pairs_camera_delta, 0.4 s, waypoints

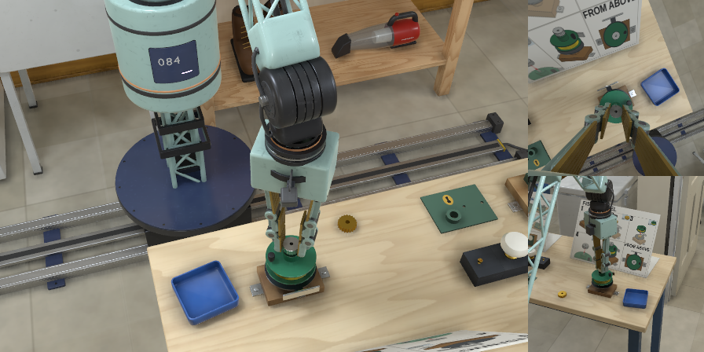R 48 110 1126, 1 66 75, -96 -20 19, 29. Camera 1052, -1 -67 -75

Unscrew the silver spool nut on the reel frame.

position x=+0 y=+0 z=+0 rotation rx=-0.2 ry=-13.6 rz=-15.3 grip=+10
